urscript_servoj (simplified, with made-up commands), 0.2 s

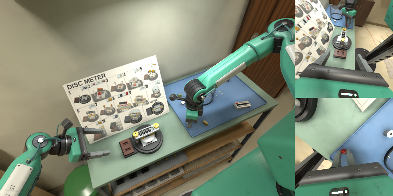R joints 101 35 -116 123 -88 65 35, 433 -106 26, -8 7 -99, 75 -65 -10, 19. L joints 94 79 -101 112 -38 63 -78, 476 281 158, -6 -82 -57, -100 8 0, 88. Torso joints 595. Base. Camera 109 242 763, 59 -26 -76, -48 -87 -7
right: servoj([1.7661, 0.6051, -2.0302, 2.1429, -1.5362, 1.1308, 0.6170])
right: rq_move(212)
left: servoj([1.6478, 1.3716, -1.7551, 1.9598, -0.6583, 1.0913, -1.3624])
left: rq_move(51)
set_torso([0.595])
set_base([0.000, 0.000, 0.0000])

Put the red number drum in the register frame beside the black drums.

right: servoj([1.7819, 0.6118, -2.0170, 2.1490, -1.5147, 1.1449, 0.6117])
right: rq_move(223)
left: servoj([1.6479, 1.3722, -1.7551, 1.9607, -0.6586, 1.0910, -1.3622])
set_base([0.000, 0.000, -0.0002])
